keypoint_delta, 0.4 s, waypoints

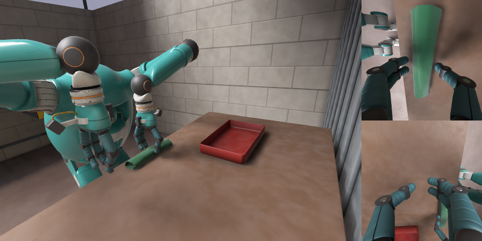R -192 229 368, 0 100 0, -80 0 60, 24, tips 0 -22 146, 12 20 147, -12 20 147. L -135 325 619, 1 100 -1, 80 -1 -60, 53, tips 0 35 146, 12 -34 146, -12 -34 146. Base. Camera 358, -2 34 94, 100 5 0

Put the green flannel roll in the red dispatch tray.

R500500500504501497497501502t500499500i500501500m500500500 L501514499485499510513499491t500490500i500508500m500508500
